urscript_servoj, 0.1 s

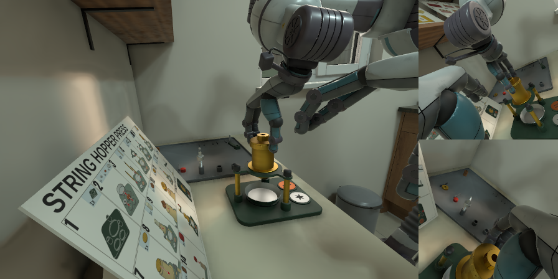R joints 122 18 -115 111 85 -102 163, 596 -28 183, 1 0 -100, 30 -96 0, 60, tips 21 17 153, 34 98 155, 9 99 155. L joints -19 110 15 133 44 2 41, 536 192 234, 26 -36 -90, -51 73 -45, 119, tips 21 14 152, 30 -130 154, 6 -130 154. Torso joints 516. Base. Camera 742 435 344, -1 -95 -30, -100 4 -7
servoj([2.1363, 0.3161, -2.0048, 1.9457, 1.4801, -1.7761, 2.8488]) # right
rq_move(126) # right
set_thumb([0.021, 0.017, 0.153]) # right
set_index([0.034, 0.098, 0.155]) # right
set_middle([0.009, 0.099, 0.155]) # right
servoj([-0.3329, 1.9210, 0.2551, 2.3223, 0.7701, 0.0398, 0.7069]) # left
rq_move(0) # left
set_thumb([0.021, 0.014, 0.152]) # left
set_index([0.030, -0.130, 0.154]) # left
set_middle([0.006, -0.130, 0.154]) # left
set_torso([0.516])
set_base([0.000, 0.000, 0.0000])

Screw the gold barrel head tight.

servoj([2.1375, 0.3176, -2.0055, 1.9530, 1.4713, -1.7727, 2.8384]) # right
rq_move(156) # right
set_thumb([0.021, 0.018, 0.153]) # right
set_index([0.034, 0.097, 0.155]) # right
set_middle([0.009, 0.098, 0.155]) # right
servoj([-0.3341, 1.9206, 0.2563, 2.3226, 0.7701, 0.0391, 0.7067]) # left
set_thumb([0.021, 0.013, 0.152]) # left
set_base([0.000, 0.000, 0.0002])
